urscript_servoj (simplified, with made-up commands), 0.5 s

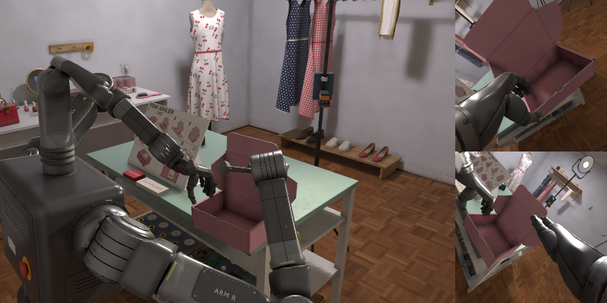R joints 57 48 -23 123 68 -78 15, 482 -170 1033, 27 21 -94, 74 58 34, 29, tips 57 104 74, 27 143 97, 4 152 103, -17 144 99, -40 122 86. L joints 126 29 -119 123 62 -67 100, 461 70 934, 5 0 -100, -100 4 -5, 47, tips 15 -16 124, 21 -78 125, 4 -78 125, -12 -78 122, -27 -80 109. Torso joints 228. Base. Camera -204 -765 1516, 63 68 -37, 73 -68 0
right: servoj([0.9928, 0.8370, -0.3936, 2.1516, 1.1907, -1.3638, 0.2650])
right: rq_move(179)
right: set_thumb([0.057, 0.104, 0.074])
right: set_index([0.027, 0.143, 0.097])
right: set_middle([0.004, 0.152, 0.103])
right: set_ring([-0.017, 0.144, 0.099])
right: set_little([-0.040, 0.122, 0.086])
left: servoj([2.1982, 0.5018, -2.0682, 2.1536, 1.0885, -1.1650, 1.7536])
left: rq_move(130)
left: set_thumb([0.015, -0.016, 0.124])
left: set_index([0.021, -0.078, 0.125])
left: set_middle([0.004, -0.078, 0.125])
left: set_ring([-0.012, -0.078, 0.122])
left: set_little([-0.027, -0.080, 0.109])
set_torso([0.228])
set_base([0.000, 0.000, 0.0000])

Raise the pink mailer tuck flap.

right: servoj([1.1629, 0.6475, -0.5406, 2.1351, 0.9296, -1.4590, 0.4873])
right: rq_move(178)
right: set_thumb([0.055, 0.104, 0.075])
right: set_middle([0.004, 0.153, 0.102])
right: set_ring([-0.018, 0.145, 0.097])
right: set_little([-0.040, 0.123, 0.085])
left: servoj([2.0809, 0.3367, -2.0642, 1.8527, 1.1170, -1.0285, 1.5823])
left: rq_move(129)
left: set_little([-0.027, -0.081, 0.109])
set_base([0.000, 0.000, -0.0004])
